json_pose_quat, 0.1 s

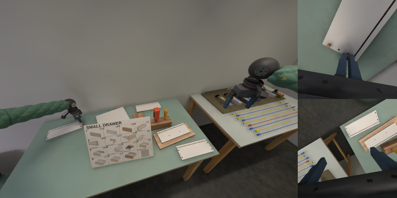R 561 -475 421, 0 0 -100, 1 100 0, 110. L 782 632 39, 1 0 -100, 71 71 0, 6. Base. Camera 147 -1 800, 78 0 -62, 0 -100 0
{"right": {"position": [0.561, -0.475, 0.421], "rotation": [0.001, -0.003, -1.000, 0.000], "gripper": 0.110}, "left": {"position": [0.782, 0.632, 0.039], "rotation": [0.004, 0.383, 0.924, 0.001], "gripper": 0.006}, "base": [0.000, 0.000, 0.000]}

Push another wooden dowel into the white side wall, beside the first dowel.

{"right": {"position": [0.561, -0.473, 0.422]}, "left": {"position": [0.782, 0.633, 0.038], "rotation": [0.004, 0.383, 0.924, 0.000], "gripper": 0.000}}
